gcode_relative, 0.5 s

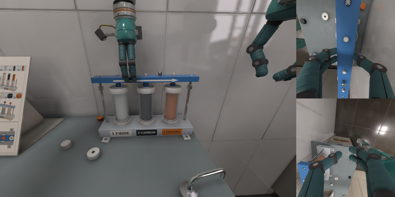R 401 -262 1043, 0 -1 -100, -98 -21 0, 16, tips 0 -17 145, 12 16 147, -12 16 147. L 542 33 1009, -3 -4 -100, 100 -1 -3, 33, tips 0 24 144, 12 -26 146, -12 -26 146. Base. Camera 201 -4 1075, 92 -4 -39, -5 -100 0

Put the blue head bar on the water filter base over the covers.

T1 G91 G1 X0.0 Y0.0 Z0.0 A0.0 B0.0 C0.0 S15.9
T2 G91 G1 X0.1 Y0.2 Z-12.1 A0.0 B0.0 C0.0 S18.5
